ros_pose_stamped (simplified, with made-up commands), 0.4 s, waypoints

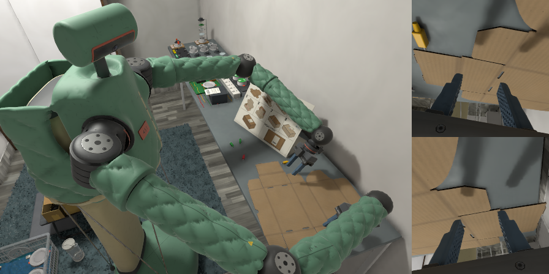R 844 -221 44, -55 -2 -84, 13 -99 -6, 50. L 768 93 60, -53 -16 -83, 21 -98 6, 50. Base. Camera 424 -737 989, -5 76 -65, 100 2 -5
right_pose: {position: {x: 0.8435, y: -0.2205, z: 0.0441}, orientation: {x: -0.956, y: -0.072, z: 0.285, w: 0.010}}
right_gripper: {position: 0.0497}
left_pose: {position: {x: 0.7681, y: 0.0933, z: 0.0601}, orientation: {x: 0.952, y: 0.091, z: -0.285, w: 0.059}}
left_gripper: {position: 0.0504}
base: {forward: 0.0000, left: 0.0000, turn_left: 0.000}

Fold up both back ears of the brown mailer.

right_pose: {position: {x: 0.8431, y: -0.2204, z: 0.0446}, orientation: {x: -0.956, y: -0.072, z: 0.285, w: 0.010}}
left_pose: {position: {x: 0.7882, y: 0.0985, z: 0.0456}, orientation: {x: 0.954, y: 0.091, z: -0.280, w: 0.057}}
